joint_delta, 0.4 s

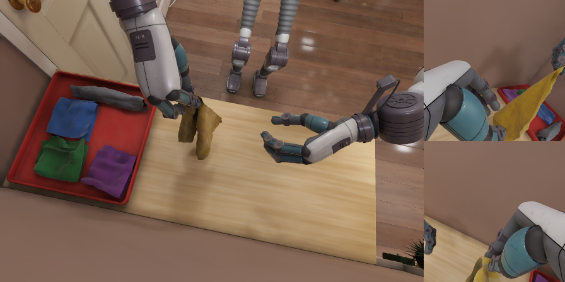R joints 134 61 -89 103 89 -61 47, 780 -235 356, -3 34 -94, 100 8 0, 0, tips 19 51 154, 30 62 155, 4 60 154. L joints 119 44 -97 97 134 -25 21, 769 -40 241, -34 -80 -50, -92 39 1, 28, tips 22 -34 153, 29 -82 155, 6 -82 155. Torso joints 400. Base. Camera 980 -177 765, -29 -1 -96, -14 99 3

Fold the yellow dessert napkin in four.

R507500494516462486565500t508538482i498475488m503489494 L496498495503495521509492t500497500i500503500m500501500
